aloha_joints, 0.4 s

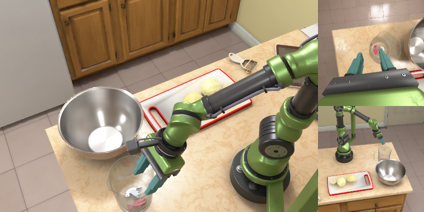R joints 2 -11 28 130 3 41 143, 306 172 199, 37 23 -90, 67 -74 9, 47. Camera 199 541 930, 12 -63 -77, -98 -19 0
[0.042, -0.197, 0.484, 2.264, 0.045, 0.719, 2.498, 0.50]

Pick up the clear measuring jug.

[0.066, -0.061, 0.558, 2.313, -0.007, 0.507, 2.667, 0.43]
